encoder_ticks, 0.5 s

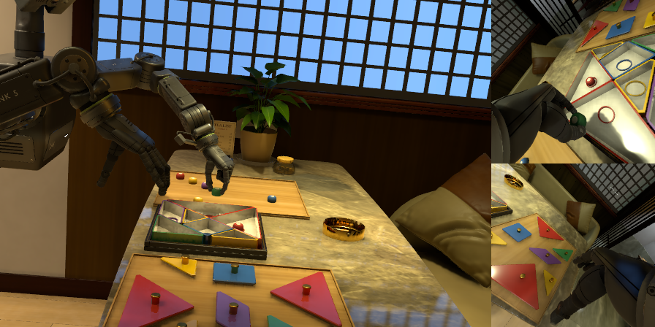R joints -65 73 93 124 88 -81 17, 365 -441 263, 0 0 -100, 100 0 0, 81, tips 13 -10 103, 18 89 104, 3 90 105, -11 90 102, -24 88 86. L joints 103 57 -119 118 62 -41 44, 502 174 89, 0 0 -100, -86 51 0, 14, tips 13 -19 105, 12 -55 106, 6 -38 52, -9 -35 47, -18 -35 42. Torso joints 622. Base. Camera 504 -1380 539, 4 97 -23, 99 -2 10
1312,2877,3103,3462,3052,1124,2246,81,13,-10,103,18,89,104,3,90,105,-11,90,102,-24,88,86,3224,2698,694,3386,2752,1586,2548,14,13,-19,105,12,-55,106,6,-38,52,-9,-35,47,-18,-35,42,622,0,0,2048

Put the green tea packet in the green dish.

1311,2874,3101,3464,3050,1129,2245,81,13,-10,103,18,89,104,3,90,105,-11,90,102,-24,88,86,3163,2504,762,3498,2599,1471,2792,0,13,-30,102,14,-44,103,6,-37,53,-8,-35,47,-18,-35,42,624,0,0,2048
